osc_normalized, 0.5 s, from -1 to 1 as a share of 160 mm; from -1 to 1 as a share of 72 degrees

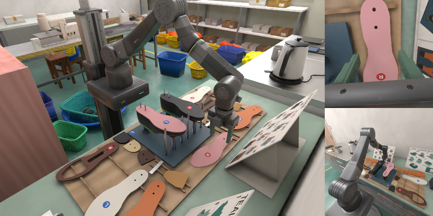R 708 34 69, 0 3 -100, 100 -1 0, 67. Base. Camera 997 -575 650, -59 58 -56, 71 70 -3

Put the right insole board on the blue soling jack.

[0.006, 0.000, -0.218, 0.000, 0.000, 0.000, -0.22, 0.000, 0.000, 0.000]
